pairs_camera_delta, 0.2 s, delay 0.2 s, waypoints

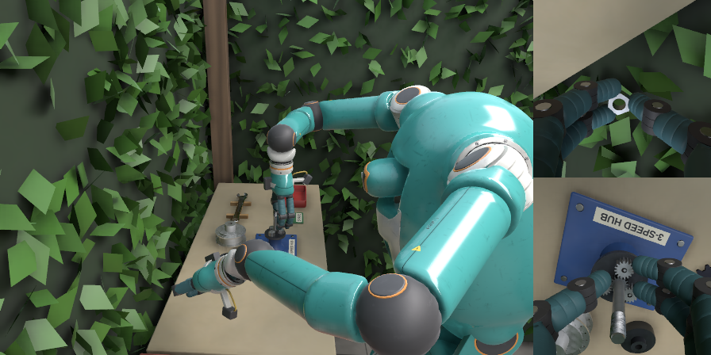R 39 119 1173, 1 93 38, 31 36 -88, 17, tips 0 -18 145, 12 16 146, -12 16 147. L -166 230 901, -63 38 68, -71 6 -70, 6, tips 0 13 145, 12 -9 147, -12 -12 146. Base. Camera 652, -1 -92 -39

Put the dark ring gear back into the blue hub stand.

R: position x=+5 y=-44 z=-18 rotation rx=+0.0 ry=-0.4 rz=-0.1 grip=+1 thumb thumb_x=+0 thumb_y=+0 thumb_z=+0 index index_x=+0 index_y=-1 index_z=+0 middle middle_x=+0 middle_y=+0 middle_z=+0 | L: position x=+1 y=+0 z=+0 rotation rx=-0.1 ry=+0.0 rz=-0.7 grip=-6 thumb thumb_x=+0 thumb_y=-8 thumb_z=-3 index index_x=+0 index_y=+6 index_z=-3 middle middle_x=+0 middle_y=+7 middle_z=-3 | base forward=+0 left=+0 turn_left=+0.0
